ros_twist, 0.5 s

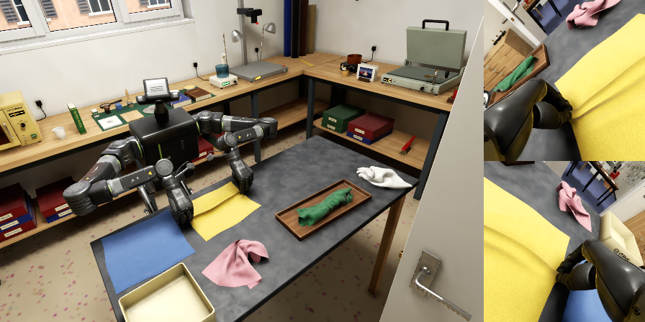R 479 -128 28, 0 0 -100, 100 -1 0, 0, tips 16 39 125, 21 53 126, 8 50 127, -12 47 121, -28 49 109. L 475 136 28, 0 0 -100, -100 0 0, 0, tips 15 -42 124, 22 -54 127, 5 -42 122, -13 -47 122, -28 -48 109. Base. Camera 1318 -406 823, -70 46 -54, 59 80 -8

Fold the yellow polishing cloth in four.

right_twist: {linear: {x: -0.030, y: 0.000, z: 0.099}, angular: {x: 0.00, y: 0.00, z: 0.00}}
right_gripper: {position: 0.000}
right_thumb: {thumb_x: 0.000, thumb_y: 0.000, thumb_z: 0.000}
right_index: {index_x: 0.000, index_y: 0.000, index_z: 0.000}
right_middle: {middle_x: 0.000, middle_y: 0.000, middle_z: 0.000}
right_ring: {ring_x: 0.000, ring_y: 0.000, ring_z: 0.000}
right_little: {little_x: 0.000, little_y: 0.000, little_z: 0.000}
left_twist: {linear: {x: -0.026, y: 0.000, z: 0.098}, angular: {x: 0.00, y: 0.02, z: 0.00}}
left_gripper: {position: 0.000}
left_thumb: {thumb_x: 0.000, thumb_y: 0.000, thumb_z: 0.000}
left_index: {index_x: 0.000, index_y: 0.000, index_z: 0.000}
left_middle: {middle_x: 0.000, middle_y: 0.000, middle_z: 0.000}
left_ring: {ring_x: 0.000, ring_y: 0.000, ring_z: 0.000}
left_little: {little_x: 0.000, little_y: 0.000, little_z: 0.000}
cmd_vel: {linear: {x: 0.000, y: 0.000}, angular: {z: 0.000}}
